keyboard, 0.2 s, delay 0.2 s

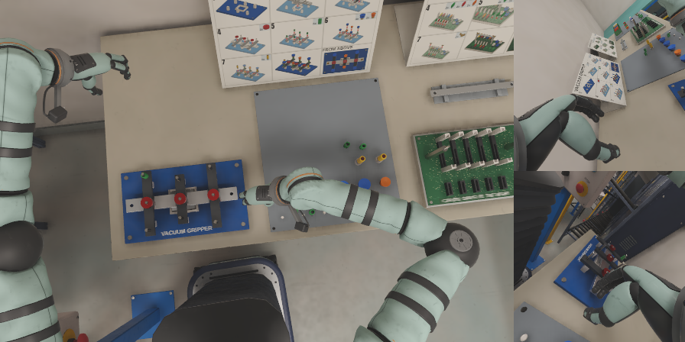R -2 956 90, 0 100 1, -100 0 5, 25, tips 13 20 104, 20 58 106, 6 58 105. L -299 746 311, 0 100 0, -79 0 -62, 50, tips 13 -8 105, 20 -71 106, 5 -71 106. Base. Camera 1042, 0 99 17, 100 0 0

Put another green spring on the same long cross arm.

R> d31 f7 s7 q8
